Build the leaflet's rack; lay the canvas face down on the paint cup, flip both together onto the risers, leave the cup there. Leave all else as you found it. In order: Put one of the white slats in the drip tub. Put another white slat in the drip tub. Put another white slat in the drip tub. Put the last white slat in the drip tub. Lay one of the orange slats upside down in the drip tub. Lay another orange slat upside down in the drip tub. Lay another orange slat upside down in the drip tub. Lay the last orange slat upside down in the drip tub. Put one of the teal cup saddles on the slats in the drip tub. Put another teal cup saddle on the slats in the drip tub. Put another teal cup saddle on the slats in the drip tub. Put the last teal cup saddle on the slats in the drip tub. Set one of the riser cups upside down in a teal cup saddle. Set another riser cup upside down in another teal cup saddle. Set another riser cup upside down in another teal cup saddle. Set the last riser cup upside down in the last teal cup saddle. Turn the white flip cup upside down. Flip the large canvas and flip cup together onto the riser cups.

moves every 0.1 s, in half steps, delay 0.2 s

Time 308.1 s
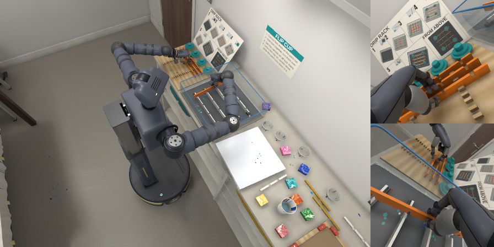C560 R552802496501600500461500592001t515536624i524551626m506554625r490543556l478542551e563760396 L506808557523597512414526456013t515467624i524439625m506439625r490460566l479461560e396752532

R498508499 L500508500i500505500m500504500
R501506498500502500500 L500502500t500496500i500505500m500504500
R501506498 Lt500498500i500505500m500504500
R500506500 Lt500501500i499500500m500505500
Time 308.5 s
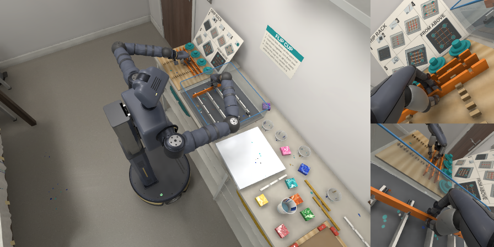C560 R552804496501600501466500594001t515536624i524551626m506554625r490543556l478542551e564761395 L506811557523597512414526456005t515463624i524443626m506443625r490460566l479461560e396752533

R500508500 Lt500496498i499502498m500501499
R500512500 Lt501491497i499504498m500501498r500500498l500500498
R500518500 Lt501487496i499506498m500503498r500500497l501500497
R500522500 Lm500504498
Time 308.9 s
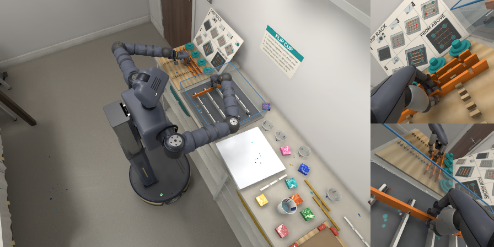C560 R552806496501600501466500594001t515536624i524551626m506554625r490543556l478542551e564762395 L506811557523597512414526456003t515463624i524445625m506445625r490460566l479461560e396752533

R500524500 Lt501490497r500500497l501499497
R500520500 Lr500500497
R500514500 Ll500500498
R500506500 Lr499500497l500500498
